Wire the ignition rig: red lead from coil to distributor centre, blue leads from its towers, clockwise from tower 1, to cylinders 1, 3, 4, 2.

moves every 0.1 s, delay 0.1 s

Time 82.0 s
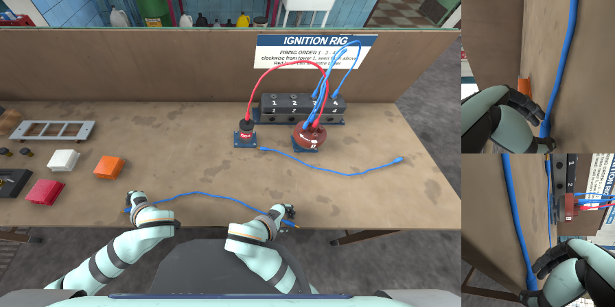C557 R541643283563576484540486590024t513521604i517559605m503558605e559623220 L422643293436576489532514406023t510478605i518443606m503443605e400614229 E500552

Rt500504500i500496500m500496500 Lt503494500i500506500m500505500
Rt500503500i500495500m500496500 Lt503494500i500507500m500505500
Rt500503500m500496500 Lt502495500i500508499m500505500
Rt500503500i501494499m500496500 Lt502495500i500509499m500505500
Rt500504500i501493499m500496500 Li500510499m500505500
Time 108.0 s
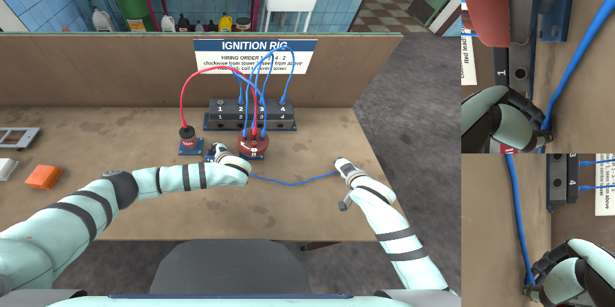C557 R598641327553577535460486591007t512529604i518549606m503547605e600610218 L480641339439577519488515402007t512471604i517450606m504452605e431601289 E500552

R491473486499503510500t502511497i499491497 L503473475502496490500t502484494i500513495m500506497
R487472490499505513500t502512496 L501474479503495487500t502483494
R484476495499506515500t502514495i499490496 L500476486504494484500
R482479499498506517500t502513496i499491497 L500479492504494483500
R482480501498506517500t501512496 L499481495504494484500e495505493
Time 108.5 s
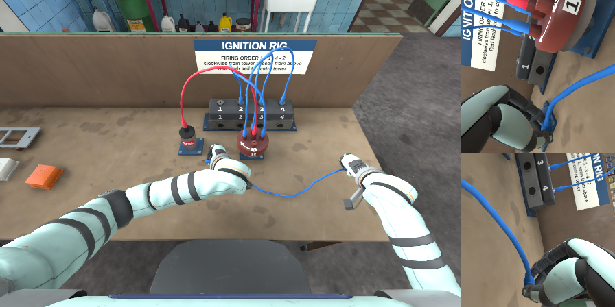C557 R591629322536588530473479594007t512528604i518549606m503547605e599611219 L482629329458589519501521402007t511471605i517450606m503452605e429609280 E500552

R482481501499506517500 L499482496504494484500t502485495i500511496m500505498e495503494
R482482501499506517500 L499482496503493483500t502488496i500510497e496505492
R482482500498506517500 L499482496504493483500
R482482500498506517500 L499483495504494483500t502487496
R482482501499506517500 L499482496504494483500m501504498
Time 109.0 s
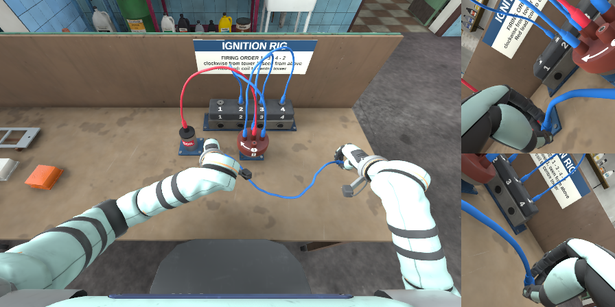C557 R580619323508597525491476597007t511528604i517548606m503547605e594615226 L483620327486597522520524405007t511472605i517451606m503452605e427611276 E500552

R482482501499506517500 L499483496504494483500
R482482500498506517500 L499483495504494483500
R482483500498506517500 L499483496504494483500e497503494
R482484501499506517500 L499484499504494483500e496501497
R483485502499506517500 L499486502503494484500e495500498
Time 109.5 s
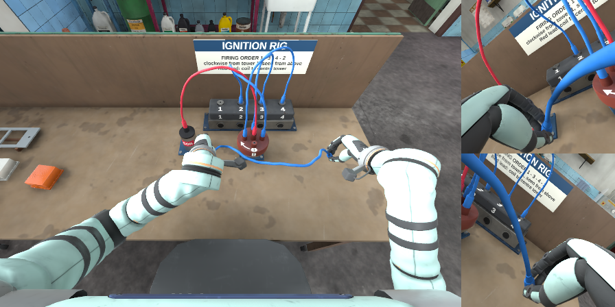C557 R570610324479595523511479597007t511528604i517548606m503547605e589617234 L484610326516594529538521410008t511472605i517451606m504452605e425613272 E500552

R483487503498507517500t503512496i500492497 L500489508503494483500
R483488504498507517500 L500492514504494483500
R484491504499506517500e484506509 L500494520504493483500
R485493505499506517500e482506507 L501496526504494483500t503485495i500510496m500505498e487491510
R484494507499506517500e481505507 L500497533504494483500t503483494i500512495e486488513
